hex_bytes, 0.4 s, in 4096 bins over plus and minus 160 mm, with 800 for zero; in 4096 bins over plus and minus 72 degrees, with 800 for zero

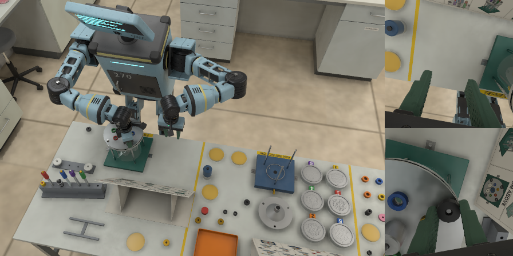R -308 1323 874, -1 100 0, 28 0 -96, 28. L -91 1225 851, 0 100 0, -98 0 20, 45. Base. Camera 1539, 0 81 59, 100 0 0

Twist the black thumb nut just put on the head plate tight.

8008008007FE805D3FD3580080080080080080097C800800800
